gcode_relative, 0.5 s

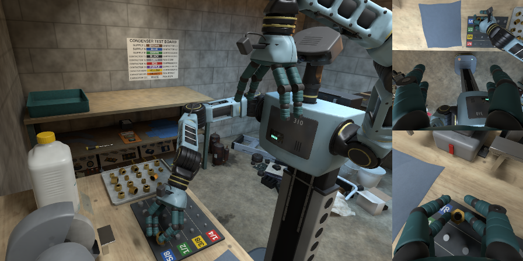R 632 29 62, 55 32 -77, 50 -87 -1, 23, tips 19 -20 131, 19 19 131, -19 20 131, -19 -20 132. L 443 159 452, 0 0 -100, 0 -100 0, 112, tips 19 66 131, 19 -66 131, -19 -66 131, -19 66 131. Base. Camera 819 489 581, -49 -78 -38, -86 52 5

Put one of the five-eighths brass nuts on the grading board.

T1 G91 G1 X-0.2 Y-0.1 Z-10.9 A0.0 B0.0 C0.0 S24.6
T1 M100 (middle) 0.0 1.0 0.1
T1 M100 (ring) 0.0 -1.0 0.0
